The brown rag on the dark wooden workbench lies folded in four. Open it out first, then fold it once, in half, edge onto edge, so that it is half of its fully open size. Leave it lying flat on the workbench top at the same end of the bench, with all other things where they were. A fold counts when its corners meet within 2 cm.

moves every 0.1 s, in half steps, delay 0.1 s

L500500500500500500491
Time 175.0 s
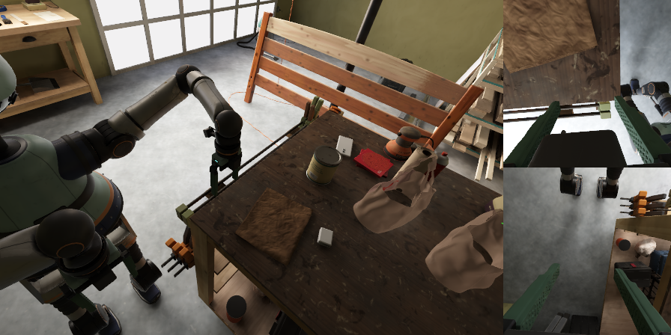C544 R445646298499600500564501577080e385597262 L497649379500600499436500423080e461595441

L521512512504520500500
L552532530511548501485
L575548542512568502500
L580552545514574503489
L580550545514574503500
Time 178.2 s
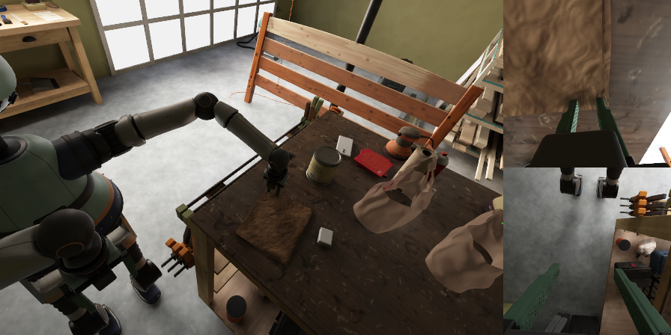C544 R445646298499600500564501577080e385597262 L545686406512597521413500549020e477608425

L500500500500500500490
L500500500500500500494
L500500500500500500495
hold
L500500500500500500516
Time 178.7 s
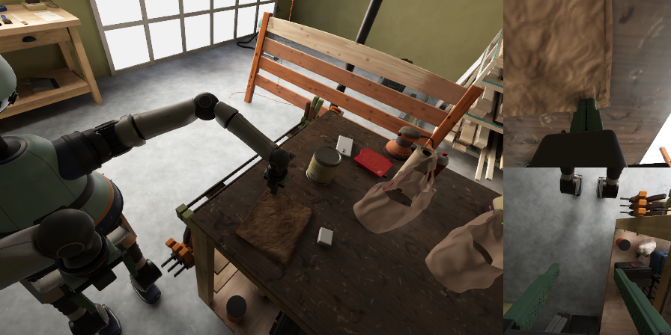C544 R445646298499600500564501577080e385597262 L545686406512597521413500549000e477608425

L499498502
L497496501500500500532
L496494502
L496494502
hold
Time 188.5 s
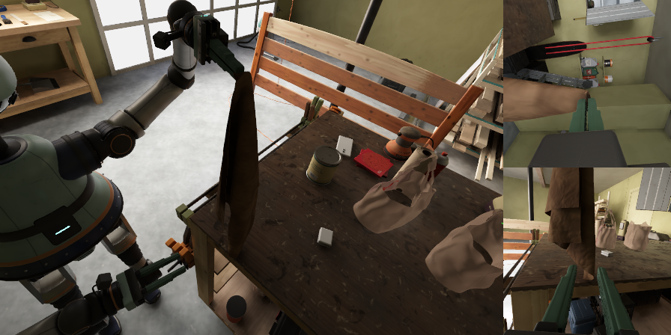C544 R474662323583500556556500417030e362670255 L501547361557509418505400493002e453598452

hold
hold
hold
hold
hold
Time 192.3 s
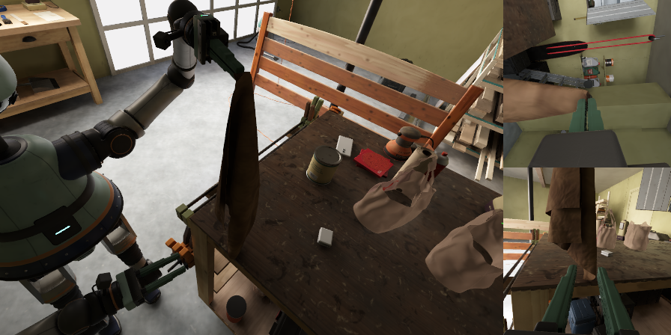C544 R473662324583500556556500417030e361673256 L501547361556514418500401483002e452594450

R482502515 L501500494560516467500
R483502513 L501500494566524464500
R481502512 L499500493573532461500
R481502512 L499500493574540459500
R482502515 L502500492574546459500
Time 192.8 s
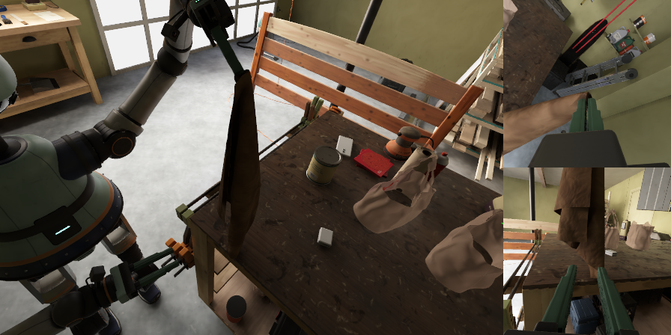C544 R468663328583500556556500417030e357679261 L501547359548546425463433435002e449576435

R482502515 L501498494570552462500
R481502512 L501498494562552464500
R481502512 L501498498545550461500
R482502515 L502500501530550459500
R483502518e488512514 L502500505521544463500
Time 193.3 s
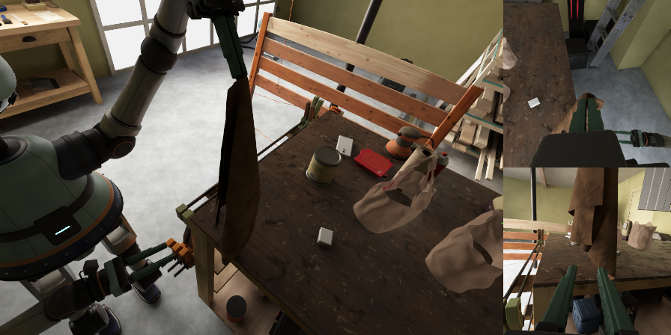C544 R463663331583500556556500417030e353684265 L501547357537569438419492442002e449567415

R483502513e487510511 L502500504517536470500
R489500507e492506507 L500498500510520483500
Re499504502 L499498497504508493500
hold
hold
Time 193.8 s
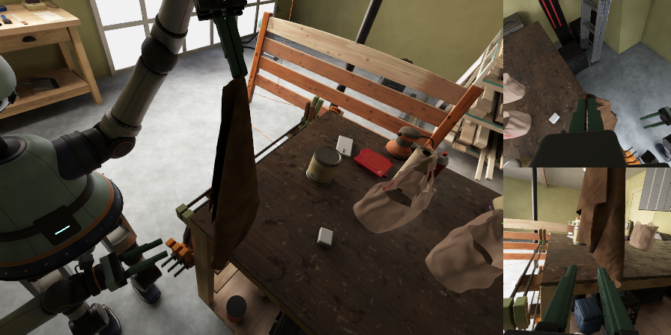C544 R460663333583500556556500417030e351686266 L501547357536570438409513461002e450567414

hold
hold
hold
hold
hold
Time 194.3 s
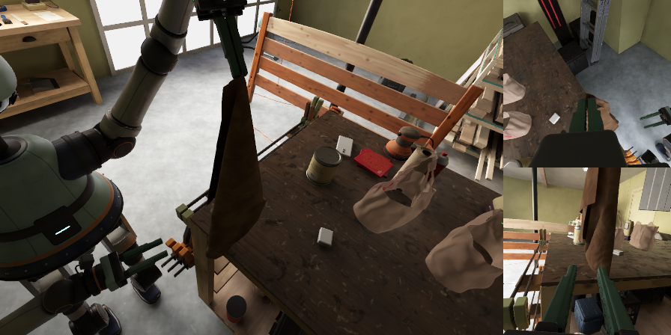C544 R460663334583500556556500417030e351686266 L501547357536570438409513461002e450567414

hold
hold
hold
hold
hold
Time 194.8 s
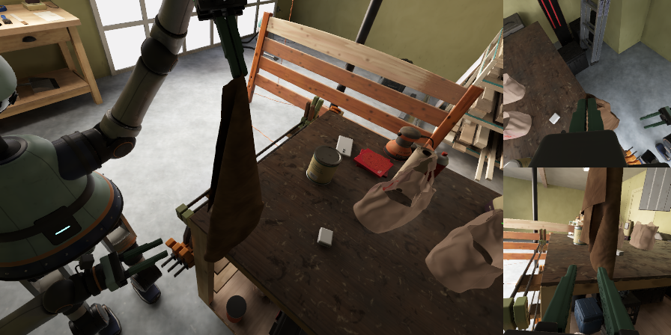C544 R460663333583500556556500417030e351686266 L501547357536570438409513461002e450567414

hold
hold
hold
hold
hold
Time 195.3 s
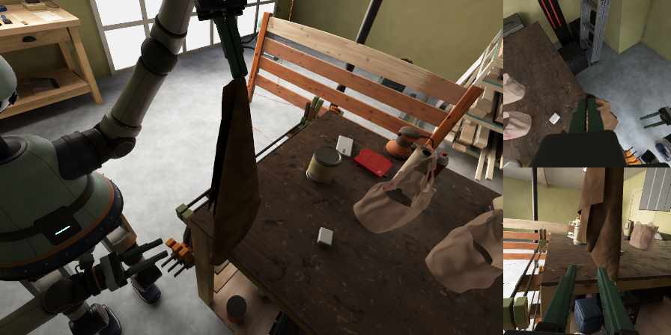C544 R460663333583500556556500417030e351686266 L501547357536570438409513461002e450567414

hold
hold
hold
hold
hold
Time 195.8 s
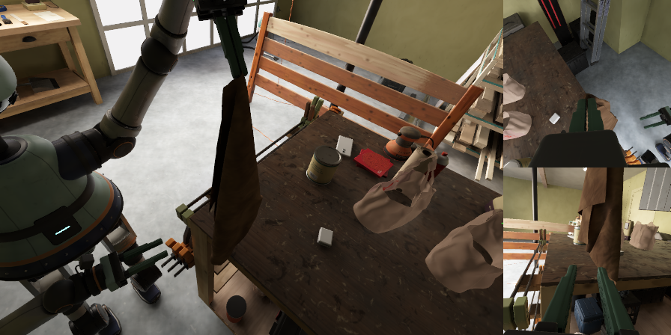C544 R460663333583500556556500417030e351686266 L501547357536570438409513461002e450567414

hold
hold
hold
hold
hold
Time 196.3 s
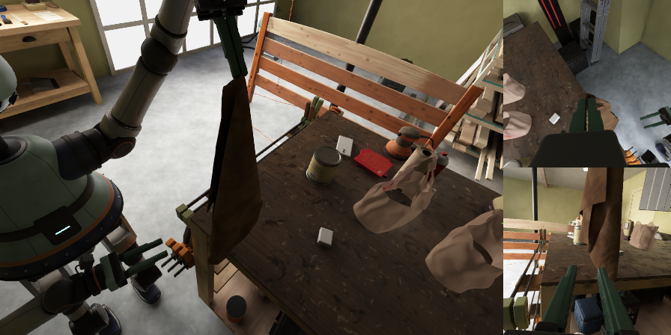C544 R460663333583500556556500417030e351686266 L501547357536570438409513461002e450567414

hold
hold
hold
hold
hold
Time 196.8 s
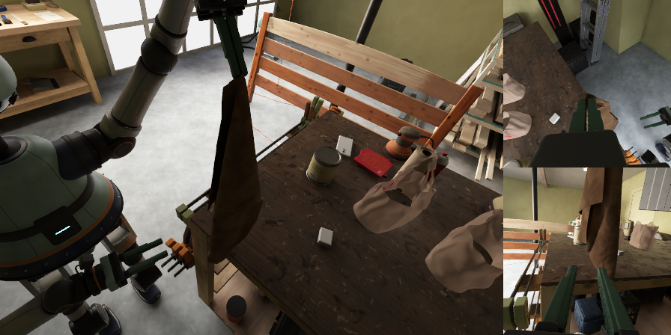C544 R460663333583500556556500417030e351686266 L501547357536570438409513461002e450567414

hold
hold
hold
hold
hold
hold
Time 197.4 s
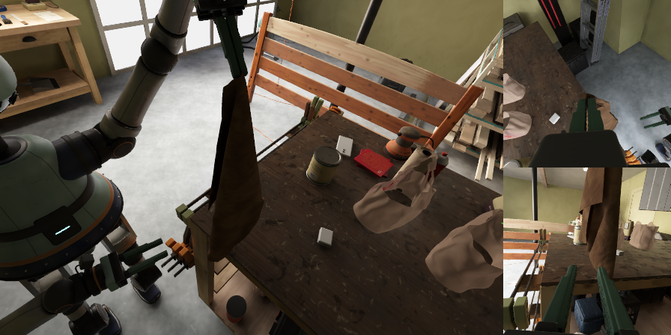C544 R460663333583500556556500417030e351686266 L501547357536570438409513461002e450567414

hold
hold
hold
hold
hold
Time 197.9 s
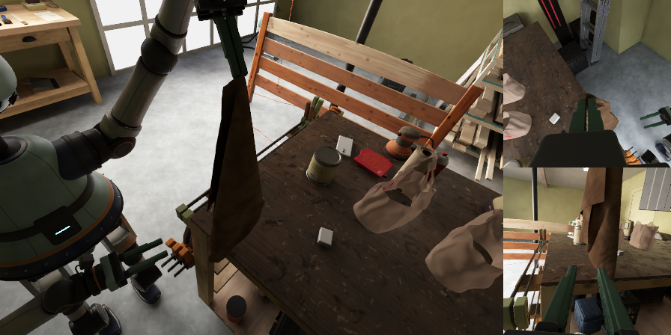C544 R460663333583500556556500417030e351686266 L501547357536570438409513461002e450567414

hold
hold
hold
hold
hold
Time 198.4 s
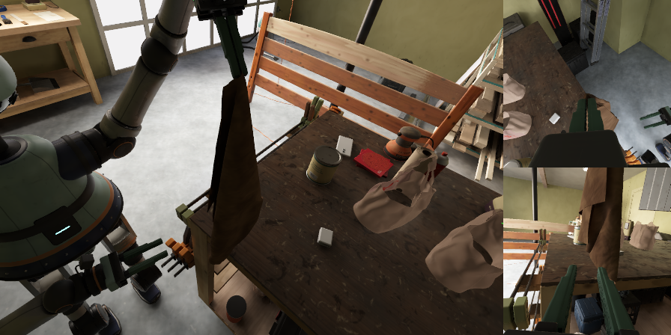C544 R460663333583500556556500417030e351686266 L501547357536570438409513461002e450567414

hold
hold
hold
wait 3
R531494518505494496497
R563490538509488489496
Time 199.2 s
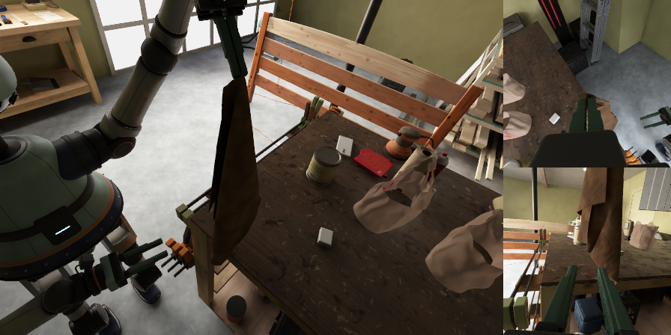C544 R462663335582498558558500418028e354685266 L501547357536570438409513461002e450567414

R579486547510486487500
R577486546510486487500 L502500501
R570488542510486487500e614384477
R565490535508488491500e598404505
R553492537505492496500e570446526
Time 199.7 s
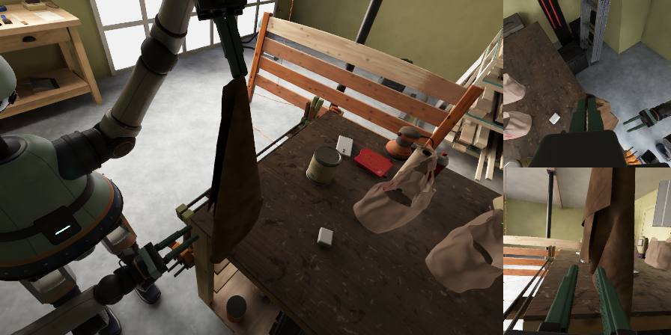C544 R482660347572484567568500427026e383661263 L502547357536570438409513461002e450567415

R543494534501498498500e550474533
R538496531e536490534
R534494529
R532494529
R531496527
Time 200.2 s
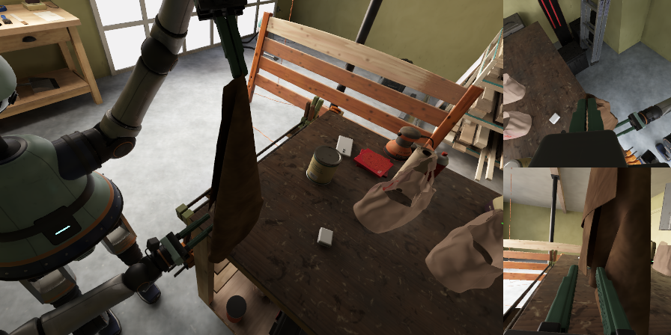C544 R492658356572483568569500427026e393657272 L501547357536570438409513461002e450567414

R521498516
R506500506
hold
hold
hold
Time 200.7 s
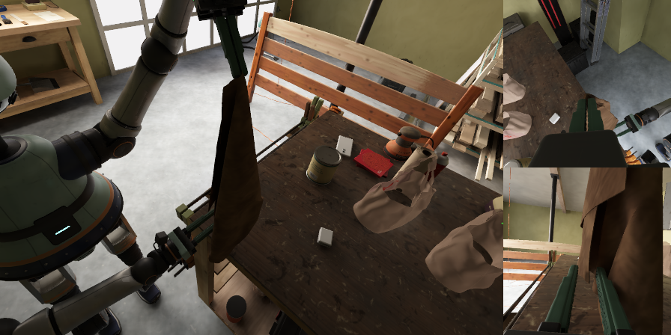C544 R494658358572483568569500427026e395656275 L501547357536570438409513461002e450567414

hold
R500500500
hold
hold
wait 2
R500500500500500500474
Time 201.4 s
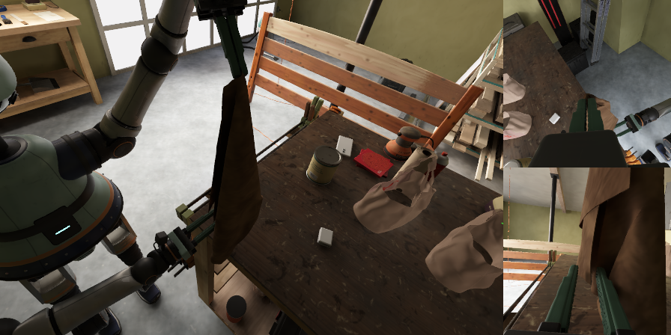C544 R494658358572483567568500427026e395656275 L501547357536570438409513461002e450567414

hold
hold
hold
hold
hold
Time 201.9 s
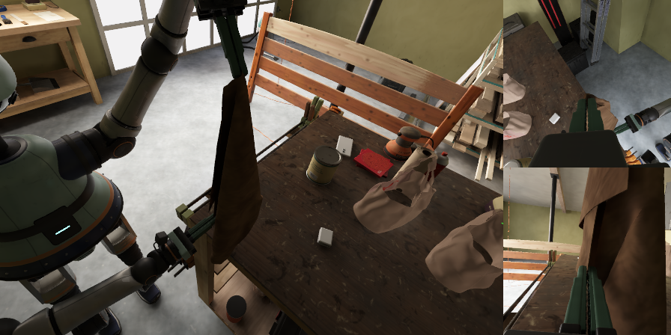C544 R494658358572483567568500427002e395656275 L501547357536570438409513461002e450567414

hold
hold
hold
hold
hold
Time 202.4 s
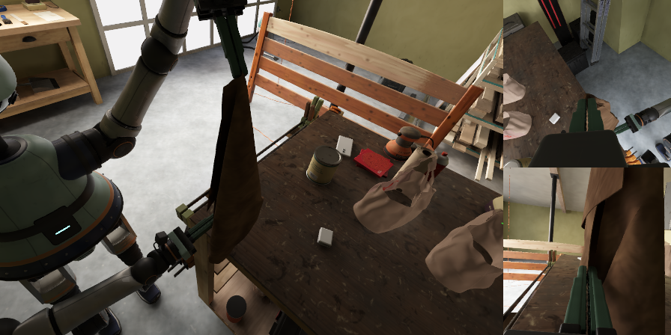C544 R494658358572483567568500427002e395656275 L501547357536570438409513461002e450567414

hold
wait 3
R498498499500502500500 L513502517504506489500
R495494497500504500500 L527504534509514475500
R493492496499506502500 L540506548515520469500
R491490492499506502500 L544506552517522466500
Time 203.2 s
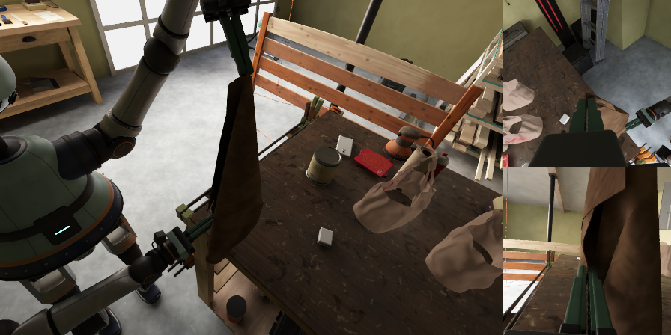C544 R493657358574484566566500425002e393660274 L506548364540568439409528471002e451568418

R486486488499506502500 L550508558520522461500
R483480486499508502500 L557510567522524457500
R479470484499508502500 L562514574527526456500
R477464476499508502500 L566520579531526453500
R473452471499508502500 L570526583537526452500
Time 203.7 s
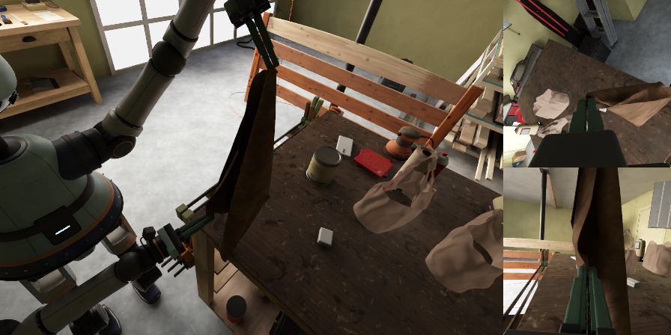C544 R488650353578486561561500421002e383677280 L522552382553564444424565502002e453574426

R474442469499510502500e477538533 L571532586538524457500
R474428469498512503500e494512515 L573538590534512469500
R476416470498510503500e510494503 L573546590525498480500
R482404476499510502500e526480503 L571552586521486487500
R487396486499510502500e541468509 L567556584520480489500
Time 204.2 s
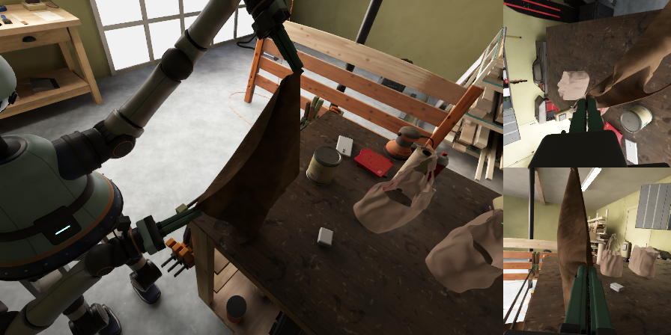C544 R482630345584489554554500416002e383679283 L540563407566563459442577526002e457581433

R496394495499510502500e552456518 L561556578518480485500
R502396501501510503500e559444517 L557556574515480478500
R510402510498510503500e560424500 L550554565514480476500
R514406515498510503500e556402481 L545550558514480476500
R519416520499508502500e546398480 L540542550515482478500
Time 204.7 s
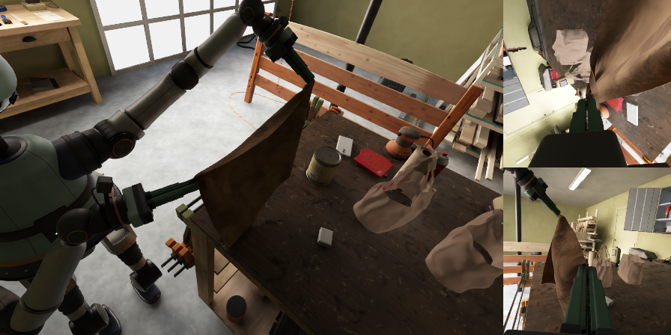C544 R483603346588492546546500411002e398661284 L555578426582554483451583528002e458598447

R519426523499508502500e536404486 L536538546515482481500
R521434523499508502500e529408493 L531534543516482484500
R521442523499506502500e523408497 L528530539515482486500
R519454523500506500500e514422499 L523524532516484488500
R515464518500504500500e510438503 L520520525512488491500
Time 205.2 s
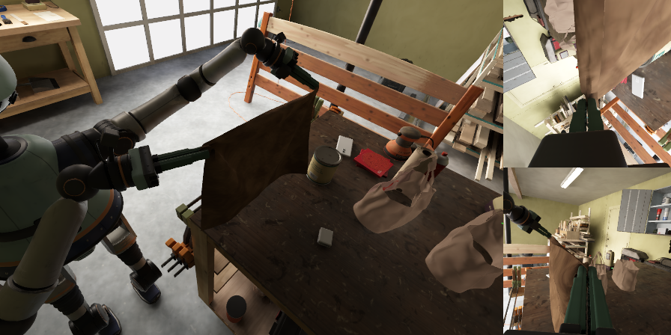C544 R489586353591494540540500408002e405636283 L563587437590543504458584533002e459610451

R509480512500502500500e506464506 L512510516507494495500
R502492504
hold
hold
hold
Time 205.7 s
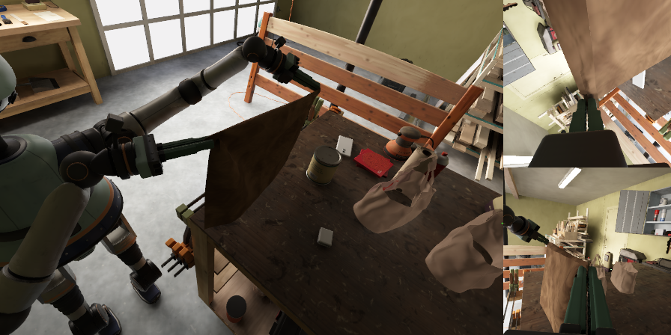C544 R490583354592494539540500408002e406632283 L564588439591541508459584535002e460612451

L500500500
hold
hold
hold
hold
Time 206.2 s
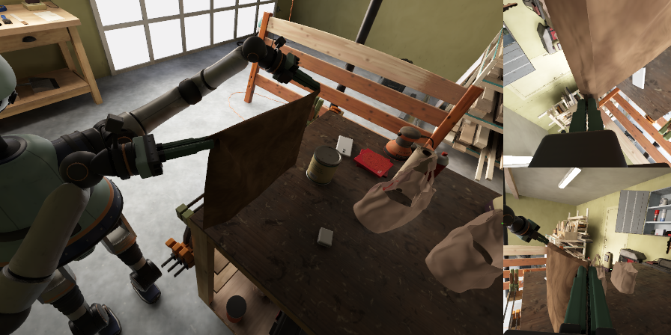C544 R490583354592494539540500408002e405632283 L564588439591541508459584535002e460612451

hold
hold
hold
hold
hold
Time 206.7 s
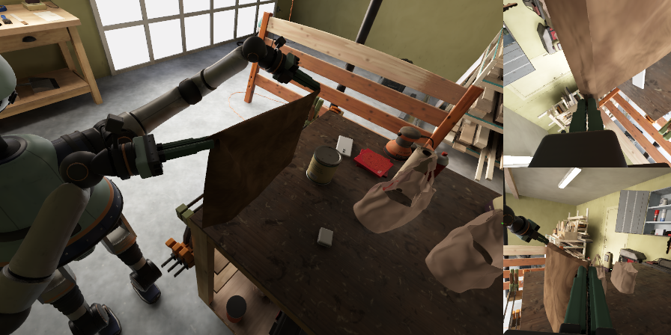C544 R490583354592494539540500408002e406632283 L564588439591541508459584535002e460612451

hold
hold
hold
hold
hold
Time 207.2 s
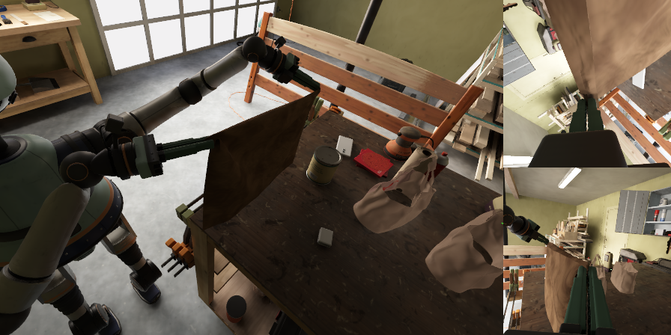C544 R490583354592494539540500408002e406632283 L564588439591541508459584535002e460612451

hold
hold
hold
R523502483500504500500e497480489 L520508489
R548506463499508502500 L544516472
R569512440499512502500 L567520451502500501500
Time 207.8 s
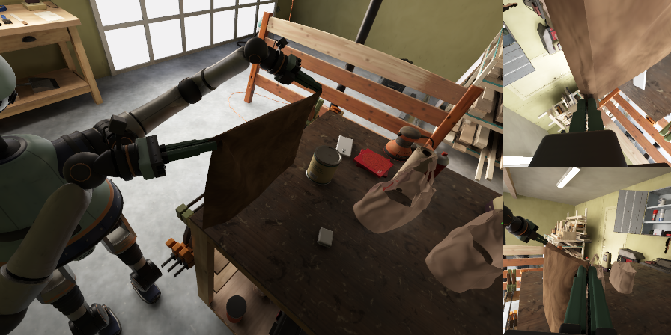C544 R495584351593494537537500407002e405629282 L568590437591541508459584535002e460608449

R578516427499514502500 L581518433
R584516421499510502500 L586518425499502502500
R585516419500506504500 L589518424497504501500
R575516428501506503500e498448496 L580518432492504493500
R560516442499508502500 L566516445488502484500
